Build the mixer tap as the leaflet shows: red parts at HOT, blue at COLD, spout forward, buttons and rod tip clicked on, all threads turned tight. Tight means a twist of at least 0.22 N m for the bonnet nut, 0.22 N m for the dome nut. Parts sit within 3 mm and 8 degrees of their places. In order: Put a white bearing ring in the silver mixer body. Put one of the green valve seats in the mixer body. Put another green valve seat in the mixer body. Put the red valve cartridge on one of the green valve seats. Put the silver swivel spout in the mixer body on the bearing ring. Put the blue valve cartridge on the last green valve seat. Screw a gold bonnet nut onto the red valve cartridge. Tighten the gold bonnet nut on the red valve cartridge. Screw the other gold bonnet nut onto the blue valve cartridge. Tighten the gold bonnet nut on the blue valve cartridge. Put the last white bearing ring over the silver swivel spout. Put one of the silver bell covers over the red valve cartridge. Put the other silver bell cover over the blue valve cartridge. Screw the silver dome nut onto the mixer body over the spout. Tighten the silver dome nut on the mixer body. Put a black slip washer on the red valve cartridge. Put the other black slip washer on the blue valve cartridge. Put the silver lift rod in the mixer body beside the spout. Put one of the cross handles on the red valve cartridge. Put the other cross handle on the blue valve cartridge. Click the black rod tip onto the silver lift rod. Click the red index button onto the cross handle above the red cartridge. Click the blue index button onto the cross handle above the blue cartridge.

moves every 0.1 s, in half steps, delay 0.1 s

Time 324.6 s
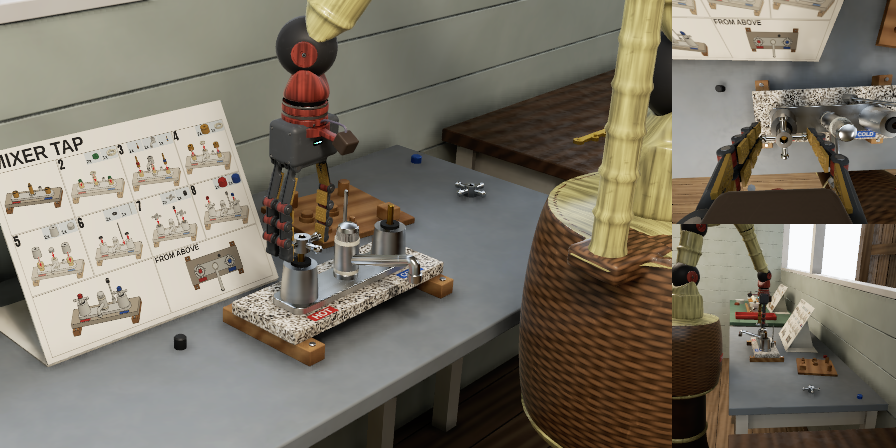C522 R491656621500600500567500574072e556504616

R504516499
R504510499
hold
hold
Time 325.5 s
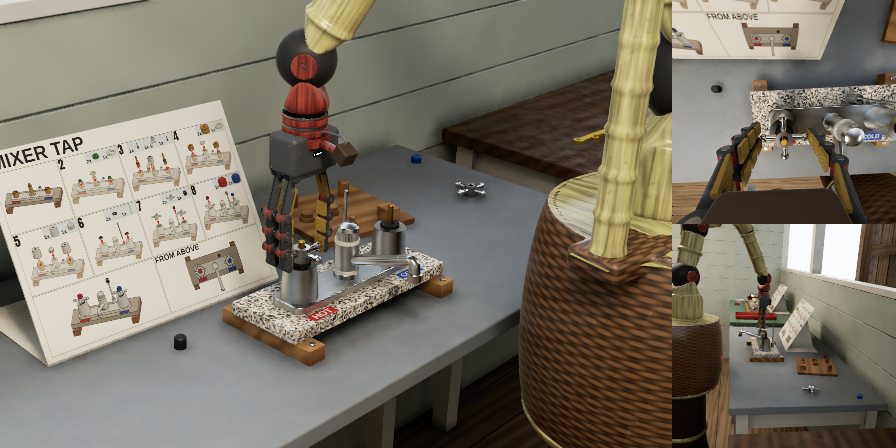C522 R491659621500600500567500574072e554506617

hold
hold
hold
hold
hold
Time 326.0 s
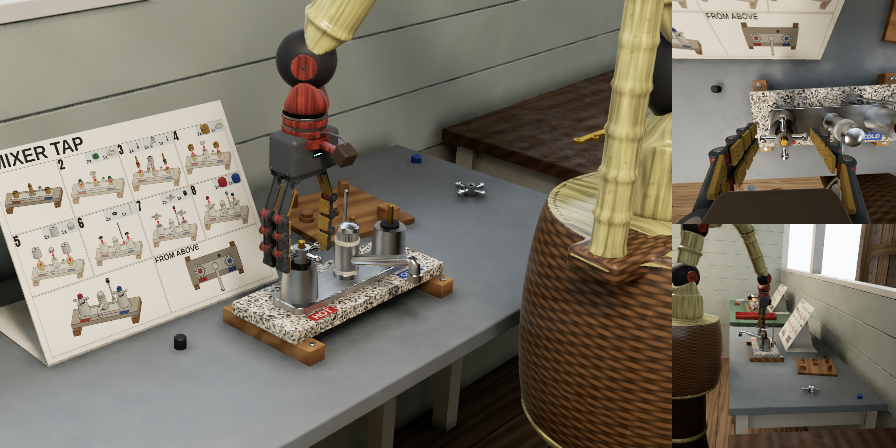C522 R492659621500600500567500574083e554506617

R503476500500500500505
R503450500
R505420506
R513410515
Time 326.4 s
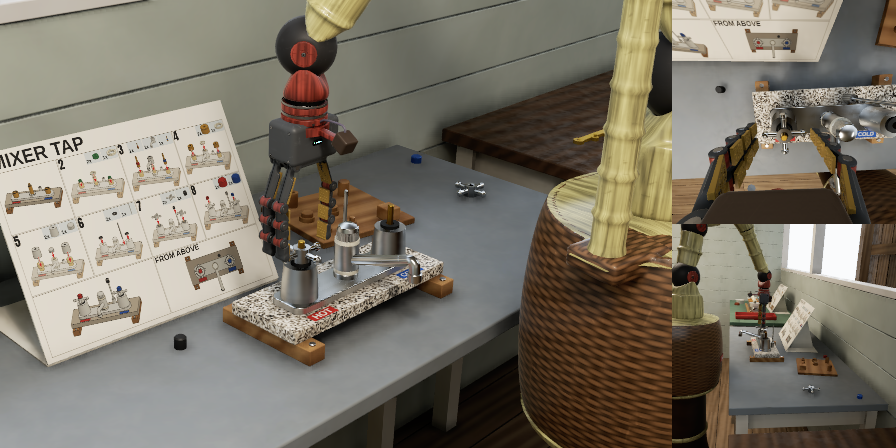C522 R491653621500600500567500574085e557504616

R528424545
R542450574
R553478594
R553490599
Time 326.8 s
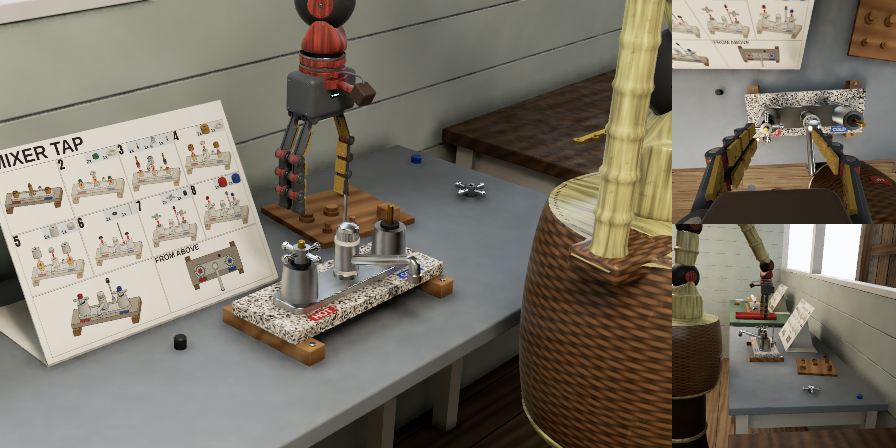C522 R498640632499600500567500574088e568496619

R556498600
R559498600502502499500
R559498600
R559498600
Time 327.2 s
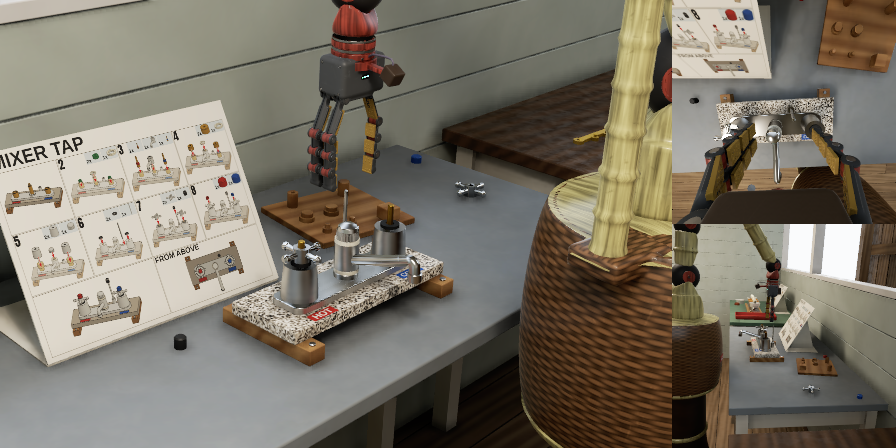C522 R509640652499600499568501573088e575493627

R559498600
R559498600502502499500
R557498601
R557498601
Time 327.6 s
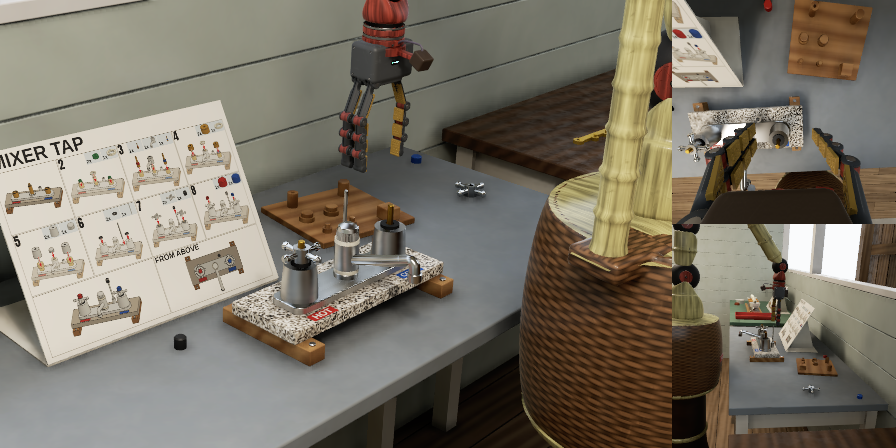C522 R520640672499600499569501573088e580493635

R557498601
R559500600503502497500
R559500600
R557498601502502499500
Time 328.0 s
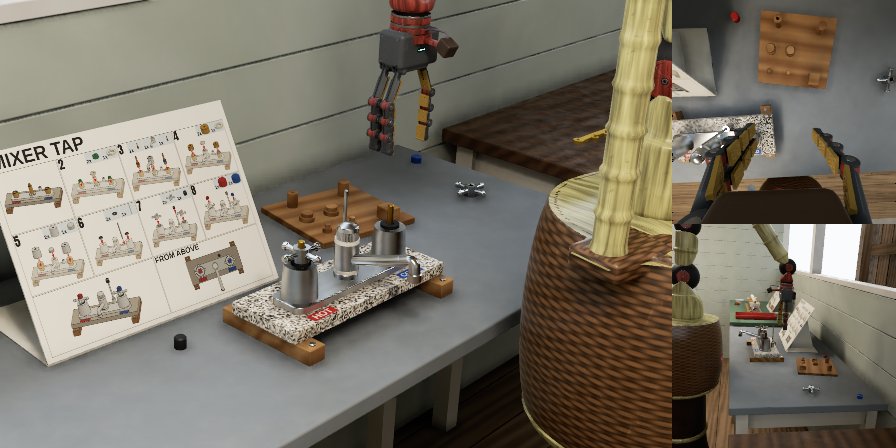C522 R531640693500600499569501572088e583494643

R559498600
R557498601
R557500601504502499500
R557500601
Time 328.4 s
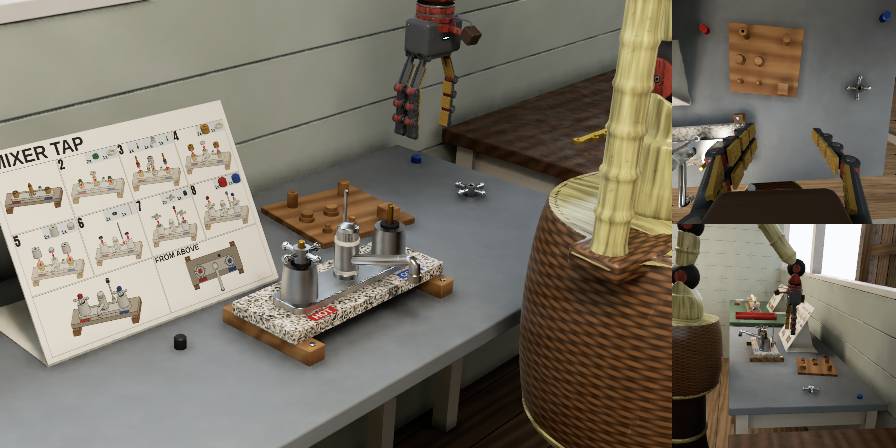C522 R542640713500600499570501572088e586496653

R559500600502502499500
R560498601
R560498601
R557498601
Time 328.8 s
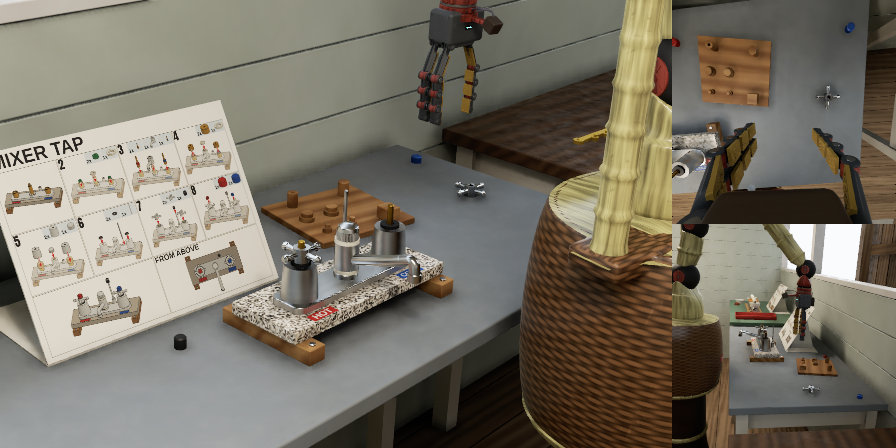C522 R554640734500600499571501571088e590500664

R557500598
R555504598503502500500
R551524588
R542550574
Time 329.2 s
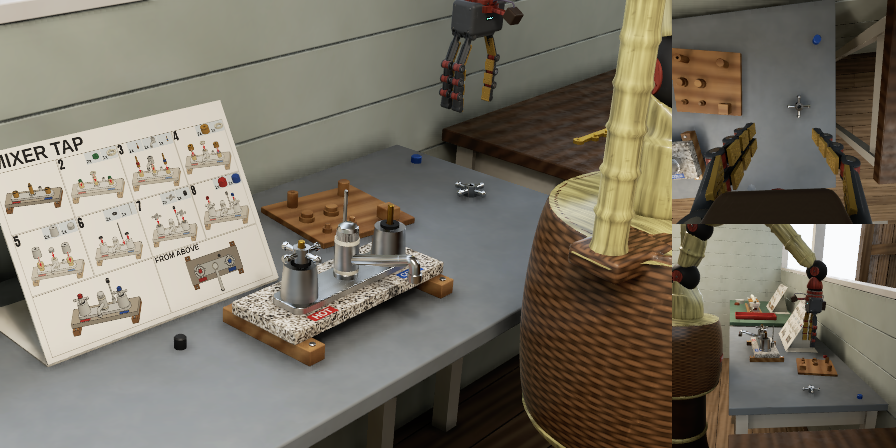C522 R565640754499600499571501570088e593505676

R526580543
R511600517
R502608499
R500604494
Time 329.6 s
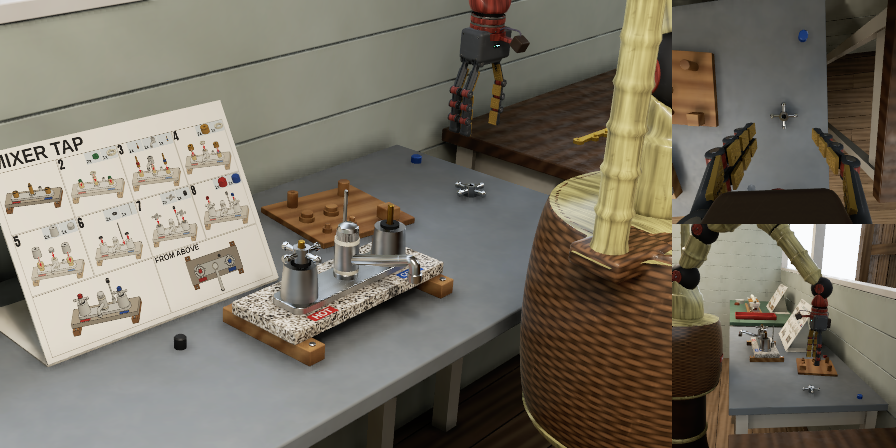C522 R570658763499600499571501570088e594517688

R500590494
R502574496
R500552497
R499534496
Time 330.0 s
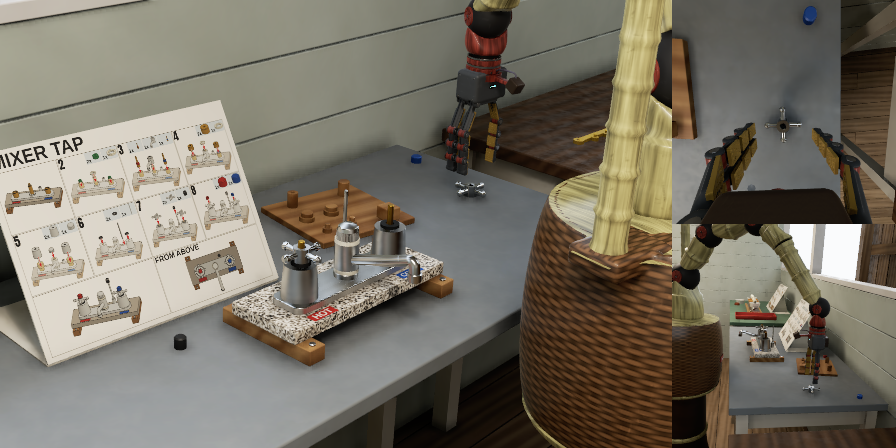C522 R570676763500600499571501570088e591528695

R499514496
R499504496
hold
hold
hold
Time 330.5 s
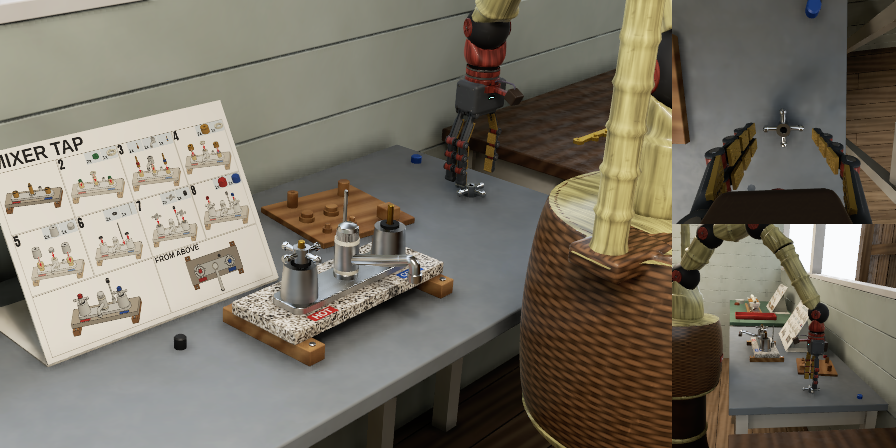C522 R570679763500600500571500570088e591531697

hold
R499496496
R496496495
hold
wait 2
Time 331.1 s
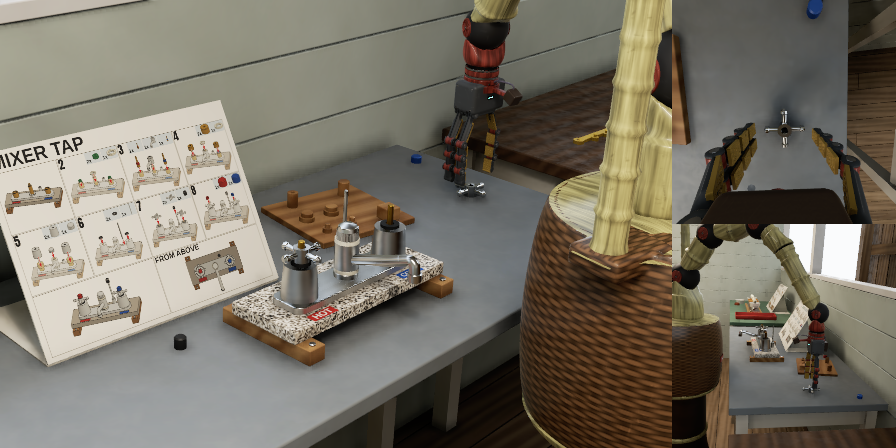C522 R569679762500600500571500570088e590531697

R500512497500502500500
R497526497500504500500
R497532497
R499524498
R502518496
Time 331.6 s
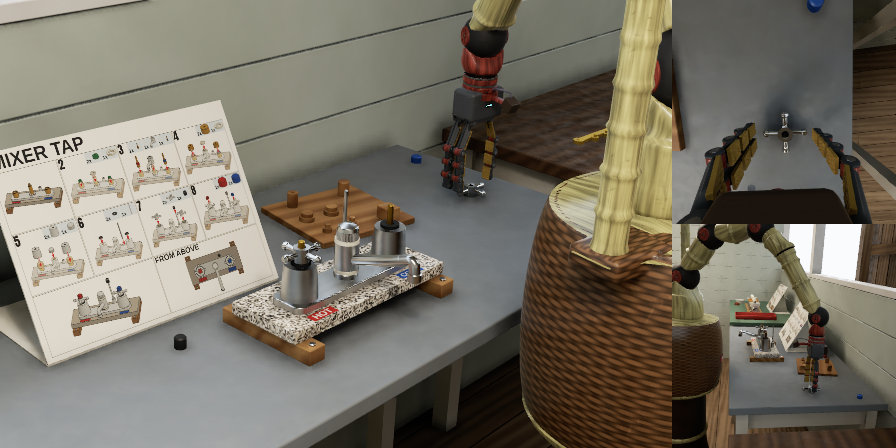C522 R569684763500600500572500569088e590534699

R500512497
hold
hold
R500496497
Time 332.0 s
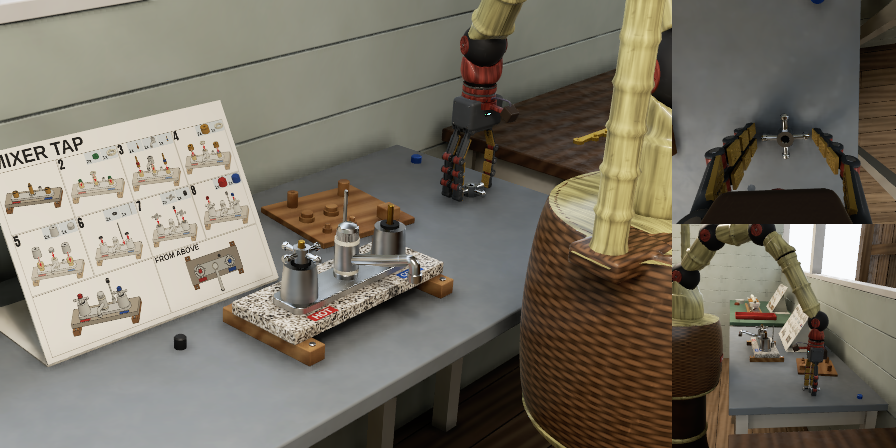C522 R569688762500600500572501569088e589537700

hold
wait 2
R500496497502500499460
R500496497502500499460
R500496497500500500460
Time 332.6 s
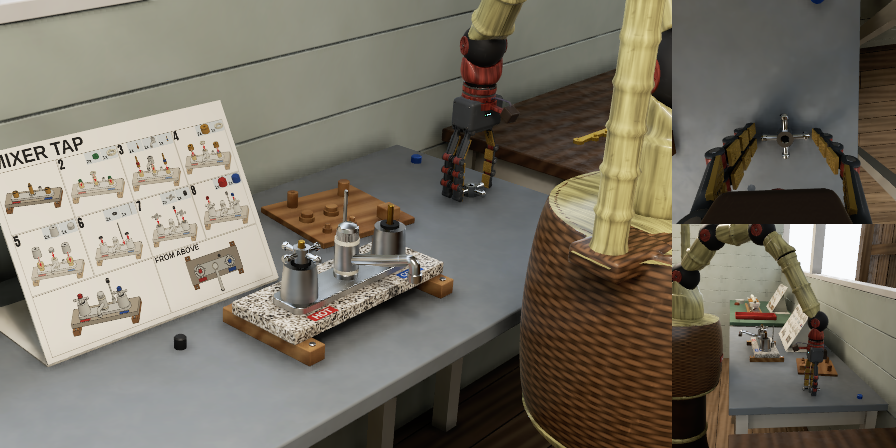C522 R569687762500600500572500569088e589536700

hold
hold
R499496498500500500460
R499496498500500500460
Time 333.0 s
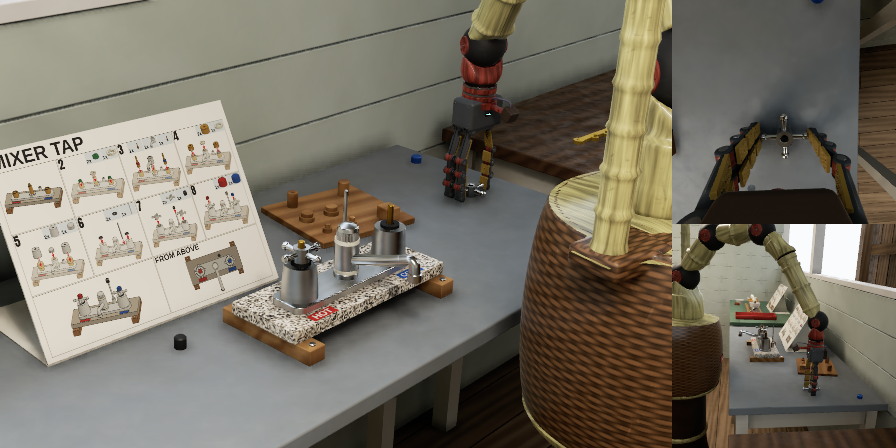C522 R569687762500600500572500569072e589536700

R499496498500500500490
R500496497500500500490
R500496497500500500490
hold
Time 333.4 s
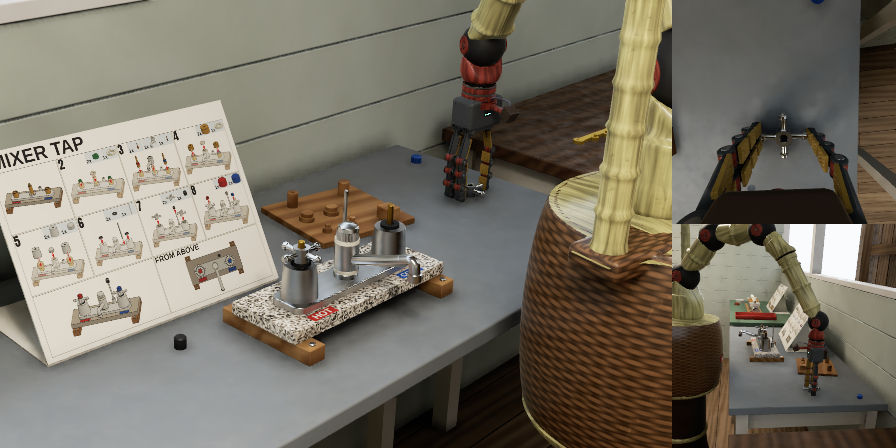C522 R569687762500600500572500569071e589537700

hold
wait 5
R500476497
R500450497
R499416498
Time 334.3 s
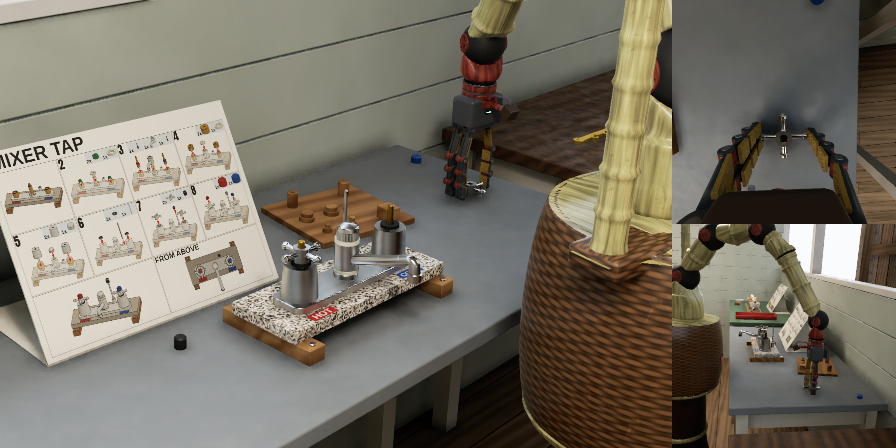C522 R569685762500600500572500569071e589536699

R499398496
R499384496500498500500
R497384490
R488386476
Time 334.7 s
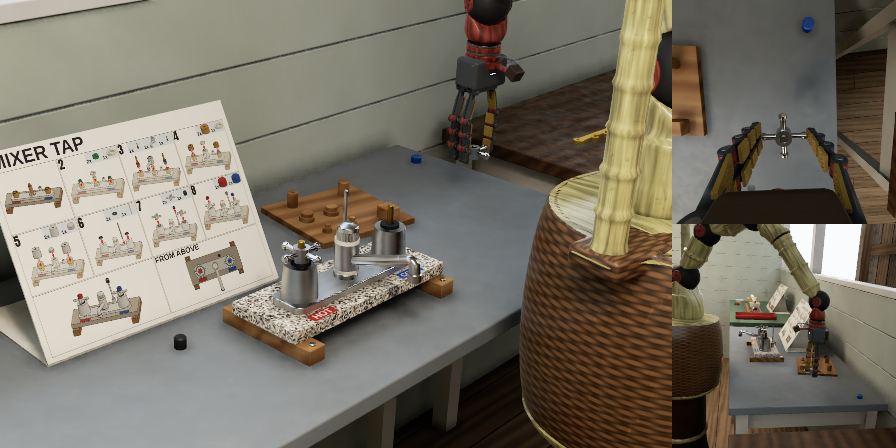C522 R569665762500600501572500570071e592523692

R481396456499498498500
R471414432
R466436414499498498500
R460460400
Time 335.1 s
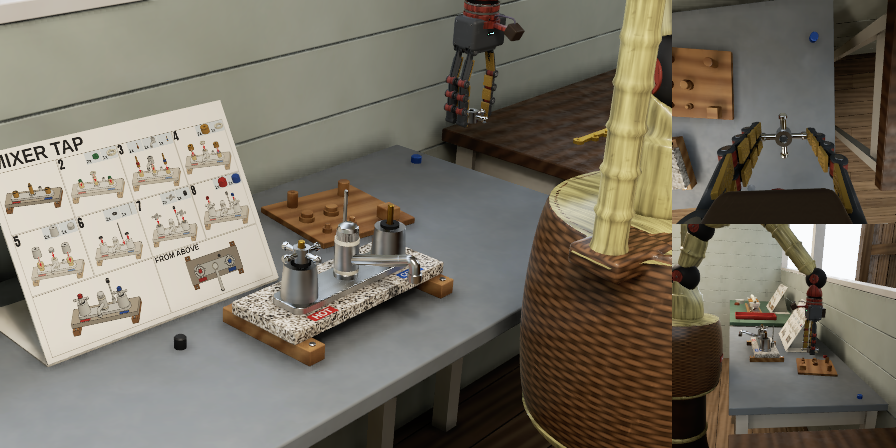C522 R564646752500600501571499570071e593509679

R457478394497498500500
R456492393
R456496393498496501500
R458496392
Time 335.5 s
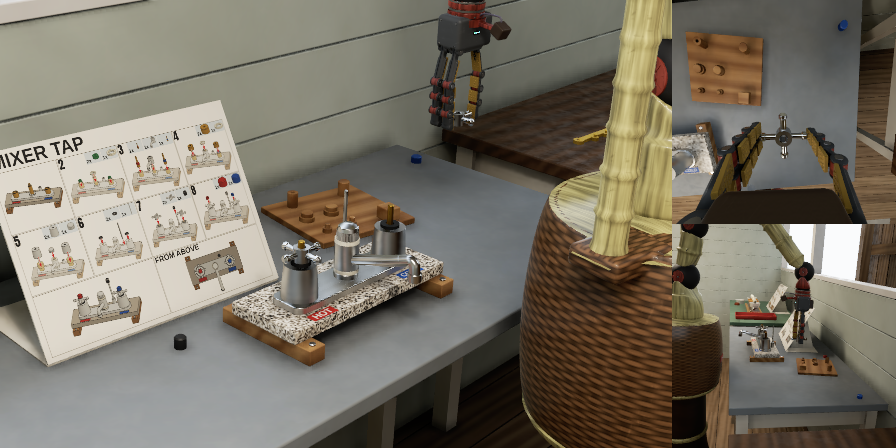C522 R555642731501600501570499571071e591501665

R459496390
R458496392497498500500
R457498394
R457498394498498501500
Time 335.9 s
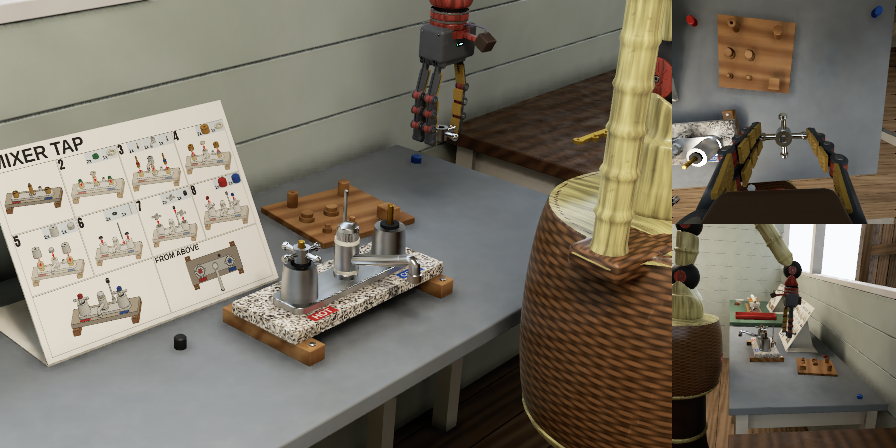C522 R546642709501600501569499572071e588496653

R459498393498498501500
R459496393
R459498393497498503500
R459498393497498503500
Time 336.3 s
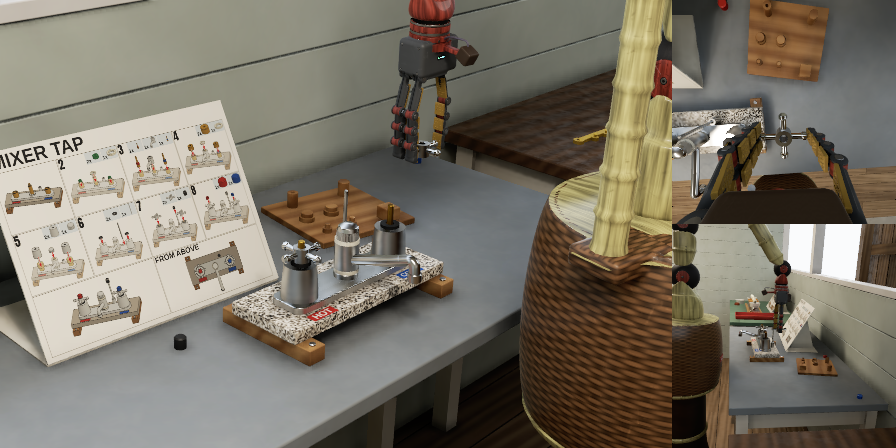C522 R537642687501600502568498573071e587493642

R459500393
R461504399497498500500
R466510411
R473518431
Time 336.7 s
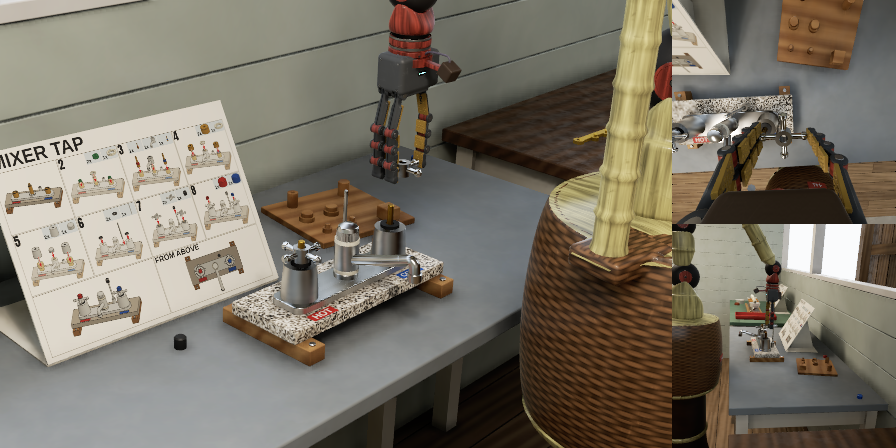C522 R528643666501600501567498574071e584492633

R483522452
R492522475
R501516492
R504508499
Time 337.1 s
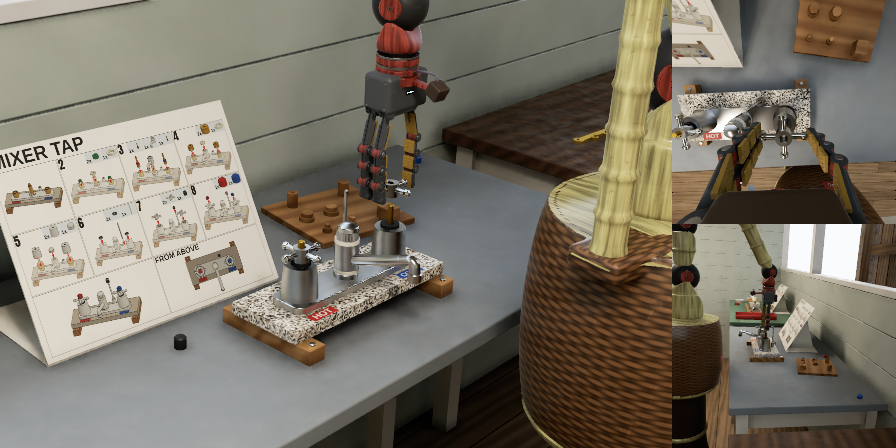C522 R524648658501600500567499574071e580494631

hold
hold
hold
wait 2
R504496502
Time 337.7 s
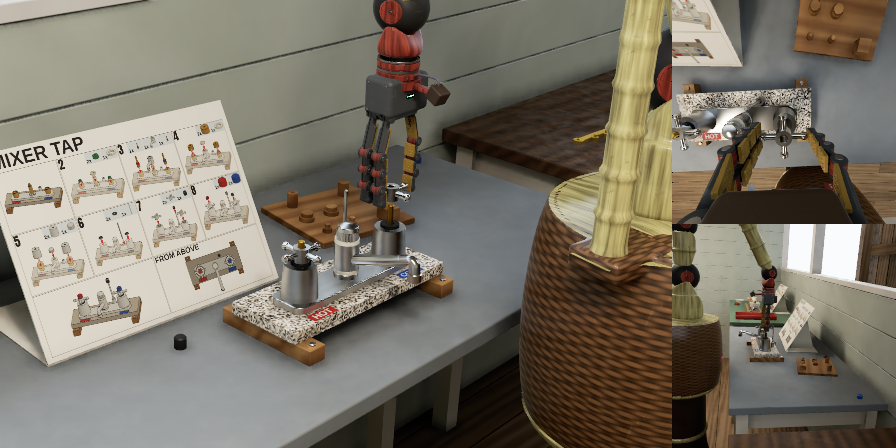C522 R525649658501600500567500574071e579494631

hold
hold
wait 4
R506502500
R506508500
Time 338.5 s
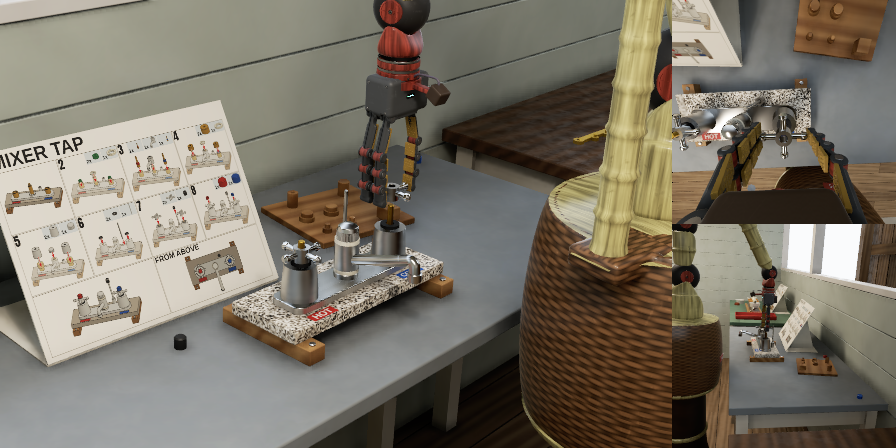C522 R525649658501600500567500574071e579494631

R506510500
R503508500
R503508500
R504508499
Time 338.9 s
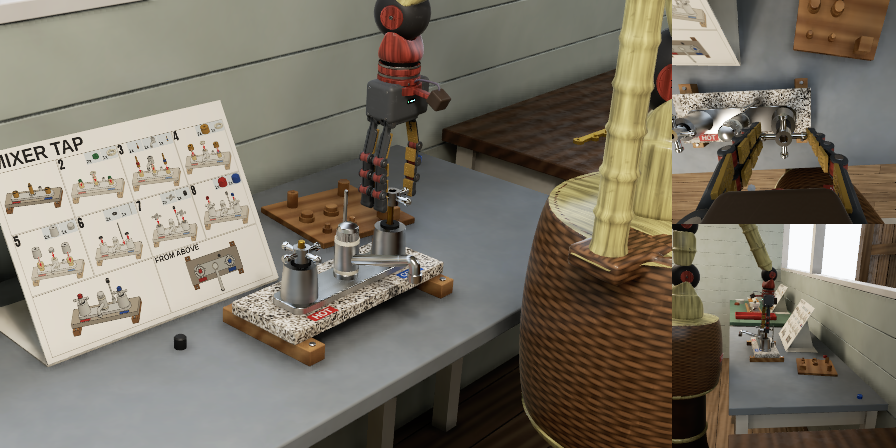C522 R525651658501600500567500574071e578496632

R504504499
hold
hold
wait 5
R504508499500498500500
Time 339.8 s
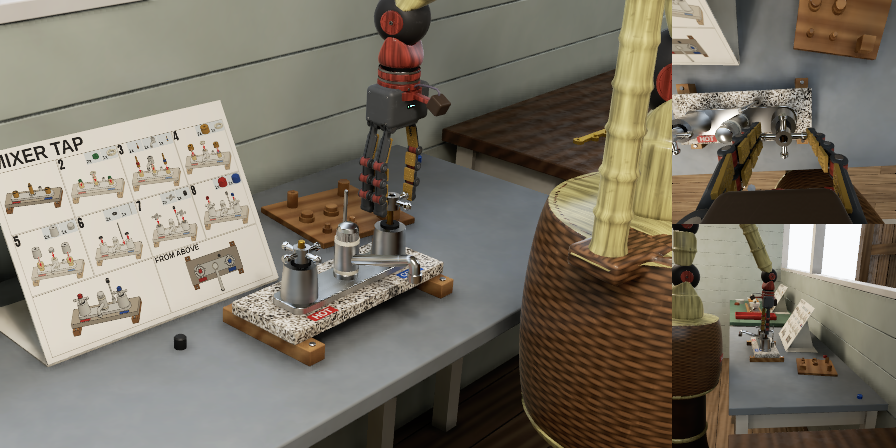C522 R525653658500600500567500574071e577496633

R504518499
R504524499500498500500
R504522499500498500500
R504516499
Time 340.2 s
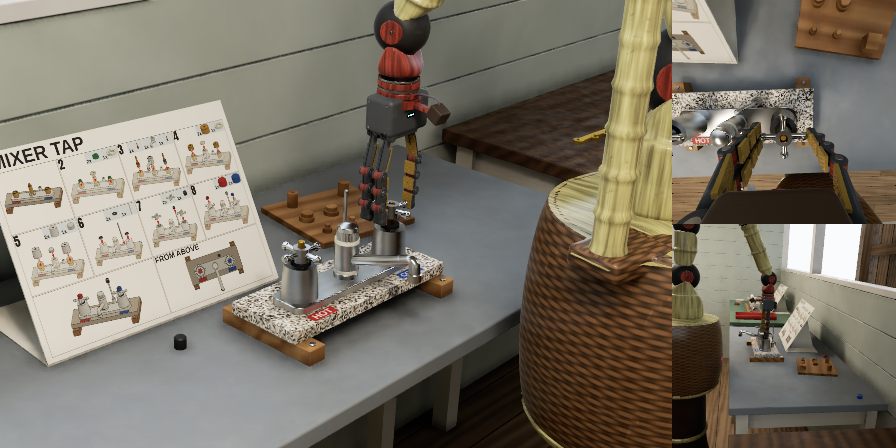C522 R525657658500600500566500575071e574498634

R504510499
R504504499
hold
hold
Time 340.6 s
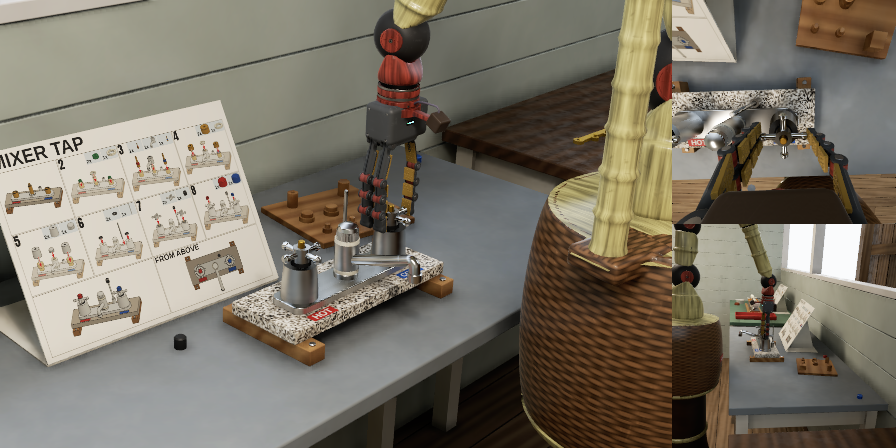C522 R525659658500600500566500575071e572500635

R504500499500500500511
hold
hold
hold
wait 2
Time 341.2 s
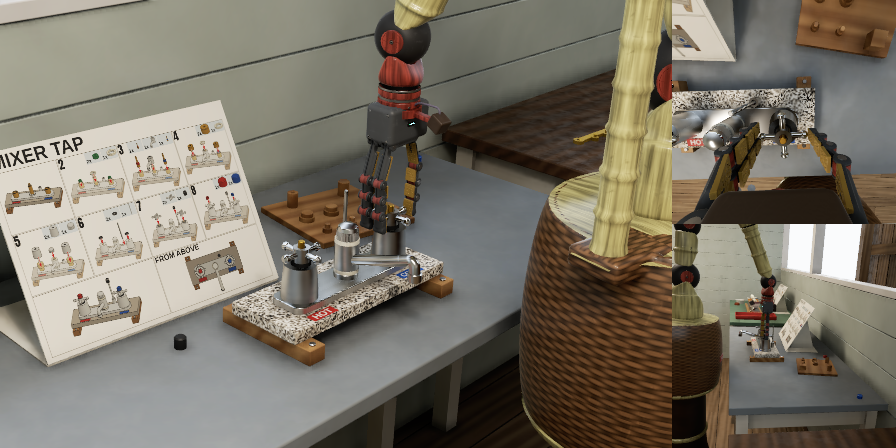C522 R526660658500600500566500575079e572500635

hold
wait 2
R503474500
R502448499
R493418495
